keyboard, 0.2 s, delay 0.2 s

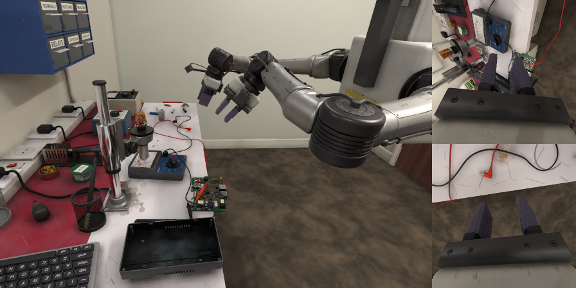R -37 317 1014, -36 93 0, -14 -5 99, 44. L 36 263 718, -63 78 -2, 77 62 -11, 24. Base. Camera 438, 2 45 89, 100 -5 0

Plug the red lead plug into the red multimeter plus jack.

R> a27 f19 s8 k1 e6 j2 L> a14 f9 w11 q5 j7
